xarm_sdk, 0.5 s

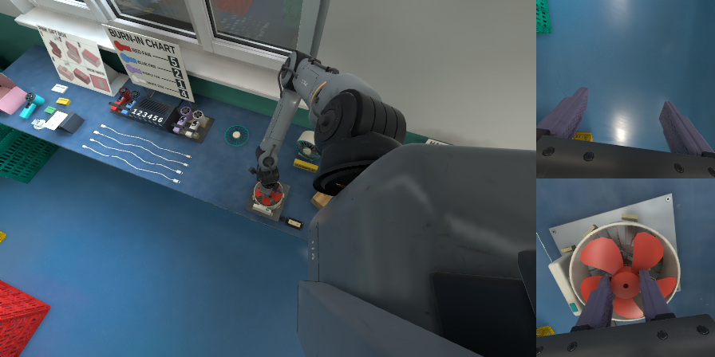R 183 -348 98, 0 0 -100, -35 -94 0, 36. L 327 359 198, 13 -2 -99, -44 -90 -4, 94. Base. Head -86 69. Camera 164 -56 1015, 3 -36 -93, -100 -7 0
right.set_servo_cartesian([182.9, -348.4, 97.8, -179.8, -0.2, -20.5])
right.set_gripper_position(328)
left.set_servo_cartesian([326.7, 358.6, 197.7, -178.0, -7.2, -26.4])
left.set_gripper_position(850)
base.move(0.0, 0.0, 0.0)
head.move(-85.9, 68.7)

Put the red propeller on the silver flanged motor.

right.set_servo_cartesian([183.0, -347.2, 87.5, -179.9, -0.2, -20.5])
right.set_gripper_position(0)
left.set_servo_cartesian([326.7, 358.6, 197.8, -178.0, -7.2, -26.4])
base.move(0.0, 0.1, 0.0)
